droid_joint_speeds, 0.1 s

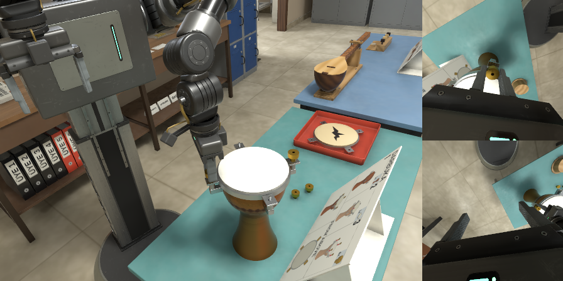R joints 136 25 -95 129 -73 41 -161, 360 -143 545, 0 0 -100, 0 100 0, 110. L joints 113 5 -128 98 -52 18 -111, 523 87 310, 0 0 -100, -93 36 0, 27. Torso joints 802. Base. Camera 989 -205 780, -69 45 -57, 60 79 -10

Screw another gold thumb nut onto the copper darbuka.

[0.00, 0.01, 0.00, 0.00, 0.00, 0.00, -0.01, 0.00, 0.15, -0.11, -0.28, 0.06, 0.33, 0.06, -2.08, 0.81, -0.001, 0.000, 0.000, 0.00]
